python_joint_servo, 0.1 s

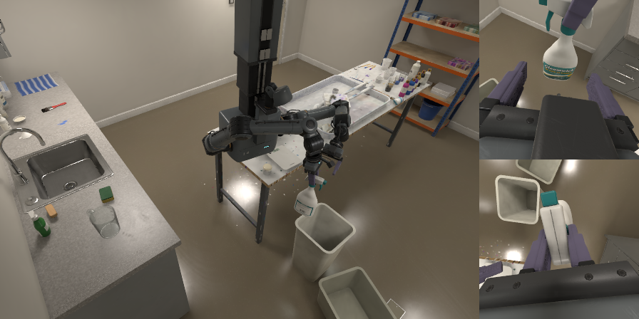R joints 139 -2 -108 79 -71 42 -35, 481 82 343, 19 10 -98, 50 -87 0, 28. L joints 129 86 -104 134 -43 22 100, 427 195 326, 43 -75 -50, -87 -50 0, 94. Torso joints 493. Base. Camera 1137 -666 1324, -65 34 -68, 45 89 2
right.servo_j([2.431, -0.039, -1.890, 1.385, -1.233, 0.737, -0.606])
right.gripper.move(0.028)
left.servo_j([2.255, 1.502, -1.810, 2.345, -0.743, 0.385, 1.749])
left.gripper.move(0.094)
torso.move(0.493)
base.move(0.000, 0.000, 0.000)

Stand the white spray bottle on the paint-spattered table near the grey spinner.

right.servo_j([2.434, -0.038, -1.890, 1.383, -1.236, 0.741, -0.609])
right.gripper.move(0.000)
left.servo_j([2.254, 1.499, -1.810, 2.345, -0.743, 0.384, 1.749])
base.move(-0.049, 0.038, 0.126)
